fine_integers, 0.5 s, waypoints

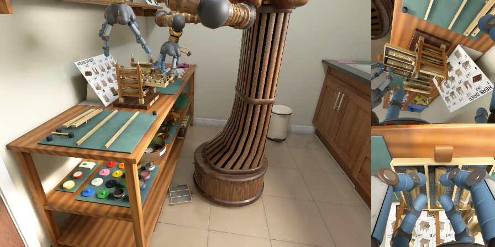R 498 127 1003, 27 -6 -96, 82 53 19, 38, tips 0 -29 179, 28 0 178, 0 29 179, -28 0 179. L 674 406 1181, 5 -25 -97, 56 81 -18, 180, tips 0 100 179, 146 0 157, 0 -99 179, -145 0 158. Base. Camera 427 1475 1302, -3 -90 -44, -100 4 0
49770,12667,100301,13936,25088,1092,3774,0,-2882,17865,2823,28,17824,16,2852,17877,-2794,-5,17859,67418,40567,118136,8772,28641,-3457,17965,0,9992,17900,14624,-17,15724,13,-9933,17885,-14547,-1,15762,0,0,0

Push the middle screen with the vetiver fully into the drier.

48769,14784,99048,13544,24170,1516,3802,0,-2891,17864,2890,28,17830,1,2826,17900,-2894,-5,17859,67442,40466,118142,8772,28641,-3454,17976,0,9983,17904,14615,-18,15733,13,-9972,17876,-14554,-1,15754,1,3,-1
